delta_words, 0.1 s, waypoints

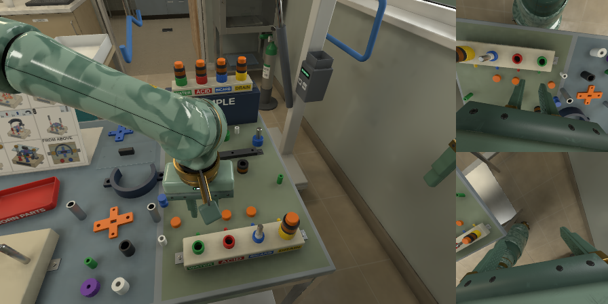R 397 286 220, 0 100 0, 100 0 -9, 110. L -47 391 228, 0 100 0, -100 0 -6, 29. Base. Head 5 45. Camera 1364, 0 71 71, 100 0 0

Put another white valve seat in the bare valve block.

R up 1 tipaway 0 L left 88 down 44 near 13 ccw 4 B500500500 E497501
